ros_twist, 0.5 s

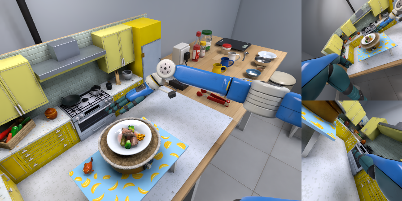R 791 -370 51, 20 13 -97, 81 53 24, 27, tips 56 104 75, 26 141 101, 5 151 106. L 474 31 289, 0 0 -100, -100 0 0, 96, tips 15 12 123, 21 -106 124, 4 -106 125. Camera 555 99 536, 25 -74 -63, -95 -30 -2

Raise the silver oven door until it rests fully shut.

right_twist: {linear: {x: 0.004, y: -0.003, z: -0.001}, angular: {x: 0.00, y: 0.00, z: 0.00}}
right_gripper: {position: 0.029}
right_thumb: {thumb_x: 0.000, thumb_y: 0.000, thumb_z: 0.000}
right_index: {index_x: 0.000, index_y: 0.000, index_z: 0.000}
right_middle: {middle_x: -0.003, middle_y: 0.004, middle_z: -0.011}
left_twist: {linear: {x: 0.000, y: 0.000, z: 0.000}, angular: {x: 0.00, y: 0.00, z: 0.00}}
left_gripper: {position: 0.096}
left_thumb: {thumb_x: 0.000, thumb_y: 0.000, thumb_z: 0.000}
left_index: {index_x: 0.000, index_y: 0.000, index_z: 0.000}
left_middle: {middle_x: 0.000, middle_y: 0.000, middle_z: 0.000}
